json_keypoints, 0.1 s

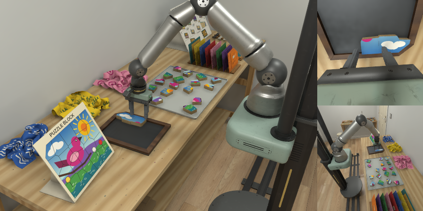R 527 208 853, 0 0 -100, 100 9 0, 60. Base. Camera -132 1209 1651, 41 -74 -53, -87 -49 1
{"arm": {"points": [526.6, 208.2, 972.9, 487.3, 204.8, 852.8, 566.6, 211.6, 853.0]}, "base": [0.0, 0.0, 0.000]}

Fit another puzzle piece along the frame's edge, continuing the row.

{"arm": {"points": [528.3, 181.0, 983.8, 488.4, 178.8, 863.9, 567.8, 182.7, 863.7]}}
